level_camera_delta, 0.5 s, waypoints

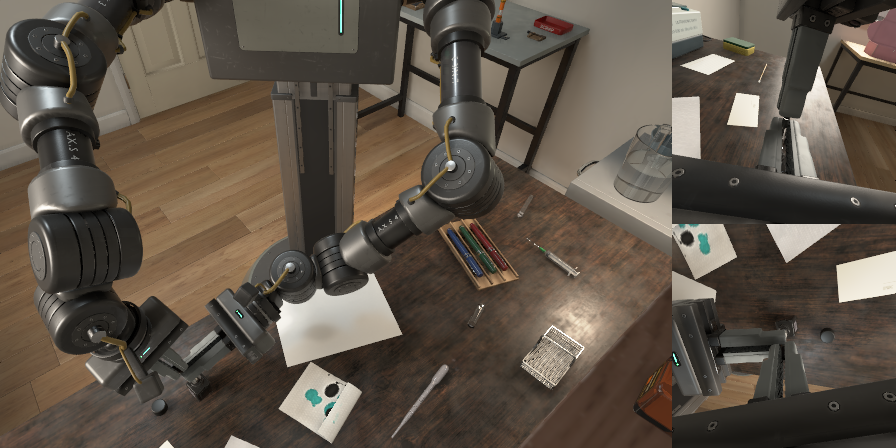R -233 603 309, 19 97 17, -61 25 -75, 5. L -221 630 321, -73 26 -63, -65 0 76, 7. Base. Camera 707, 0 71 71, 100 0 0

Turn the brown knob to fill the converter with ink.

R500501499524620521501 L500501501499500501493 B500500500
